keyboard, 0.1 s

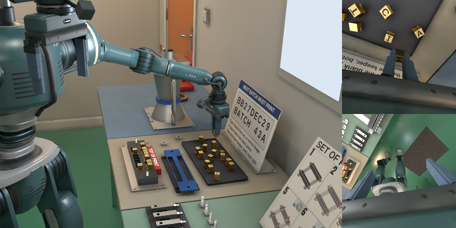R -202 229 736, 0 100 0, -46 0 -89, 110. L 183 683 1499, 0 100 0, -39 0 92, 15. Base. Camera 749, 0 38 93, 100 0 0

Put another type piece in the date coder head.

L> a11 r6 s5 q3 x15
